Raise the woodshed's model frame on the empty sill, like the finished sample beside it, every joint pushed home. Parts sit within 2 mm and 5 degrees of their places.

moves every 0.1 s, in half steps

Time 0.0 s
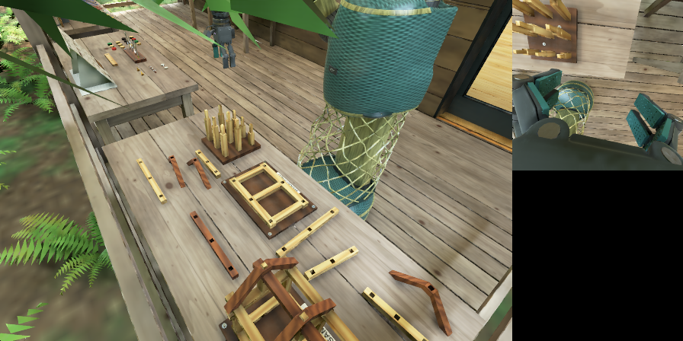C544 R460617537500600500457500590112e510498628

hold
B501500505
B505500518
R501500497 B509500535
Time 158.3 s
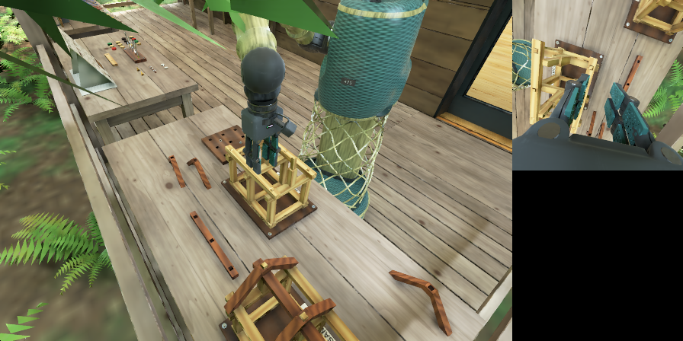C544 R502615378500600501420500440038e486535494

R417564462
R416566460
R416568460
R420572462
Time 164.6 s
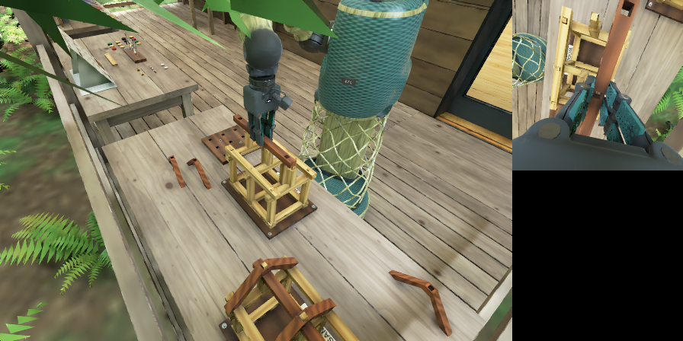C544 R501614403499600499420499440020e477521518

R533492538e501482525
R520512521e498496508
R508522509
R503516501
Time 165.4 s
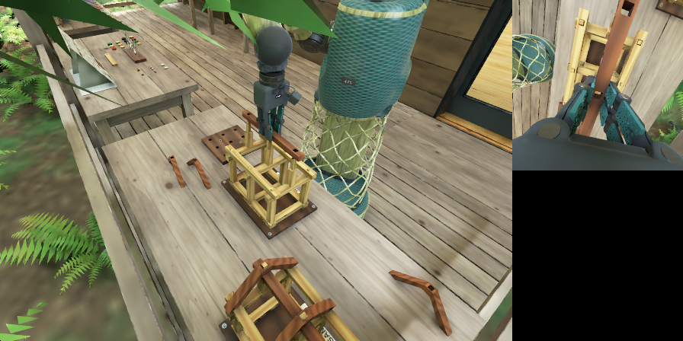C544 R507615410500600500420500441020e477519520

hold
R500504500
R500508500
R500512500
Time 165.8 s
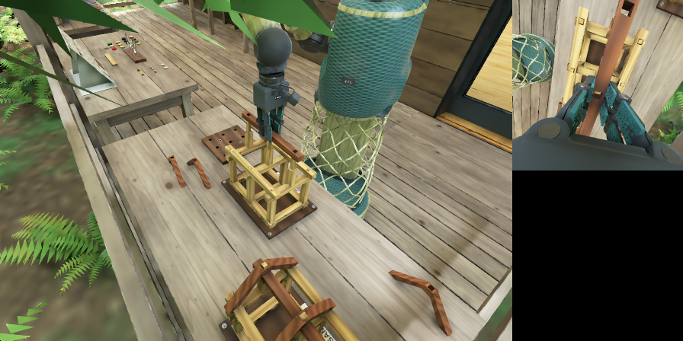C544 R507615410500600500420500441020e477520520

R502512499
hold
hold
hold
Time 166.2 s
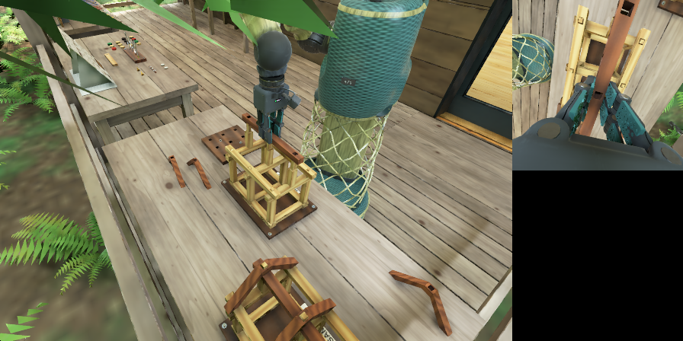C544 R507617410500600500420500441020e477520520

R498514501
R498526501500498500500
R500534500
R500532500
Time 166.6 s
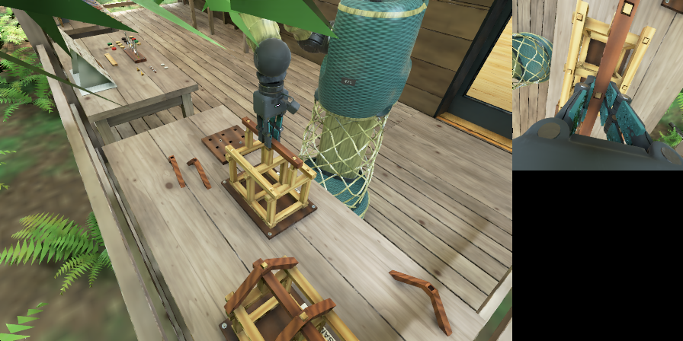C544 R507622410500600500420500440020e476521519

R500520500
R499510503501500502500
hold
hold
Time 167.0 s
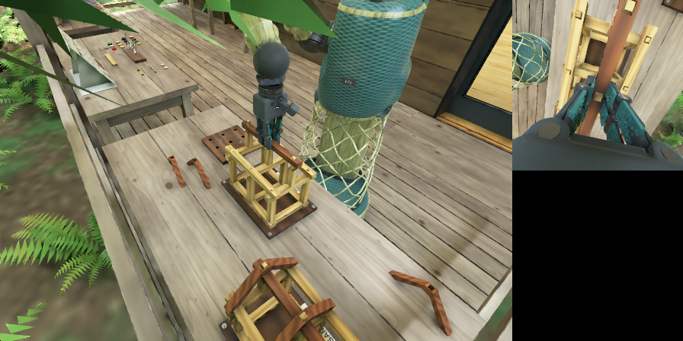C544 R507623411500600499420499440020e476522519

R501502497504500502500
R501498497
R501498497506500506500e509502488
R502500499507500507500e511500484
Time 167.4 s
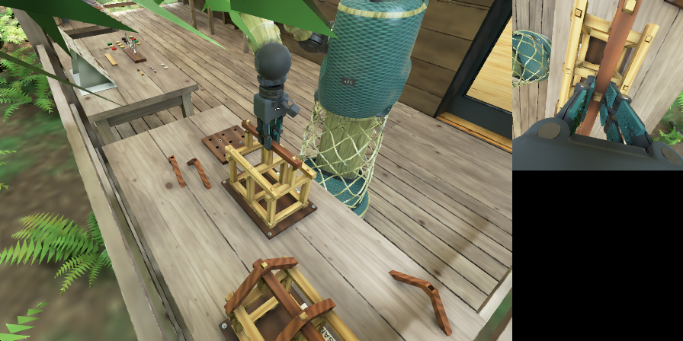C544 R507623410498600502420499440020e477522517

R502510499
R500520500504500502500
R500526500
R500534500507500503500
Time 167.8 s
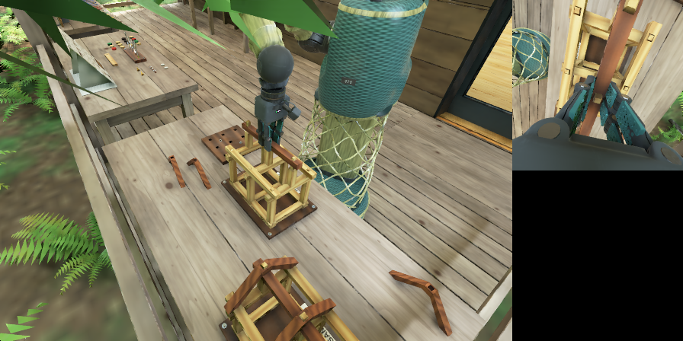C544 R507624410496600503420499440020e478522515

R500530500
R502526499505500504500
R500518500504500502500
R500516500503500501500
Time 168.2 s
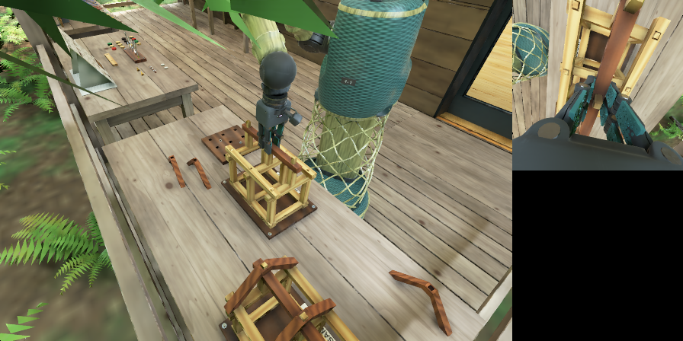C544 R507627410494600507420499440020e480522512

R500514500503500501500
R500514500
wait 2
R500506500500500500500
R500502500500500500518
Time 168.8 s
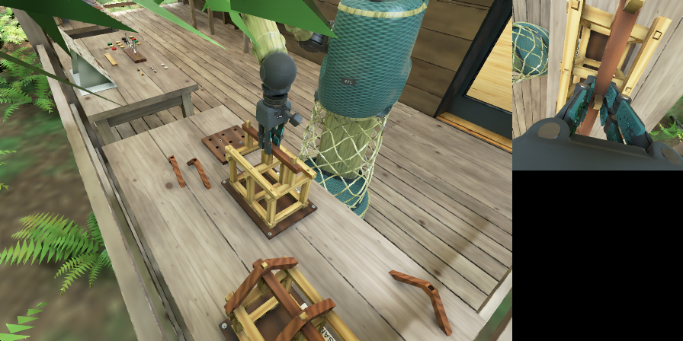C544 R507627410493600507420499440020e480522512

R502500499
hold
hold
hold
hold
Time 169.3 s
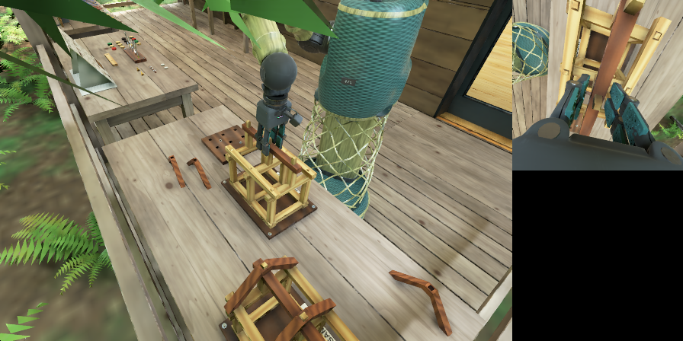C544 R507627410493600507420499440038e481522512

R501486502
R501468502
R500444500497500499500
R498428501e498482527
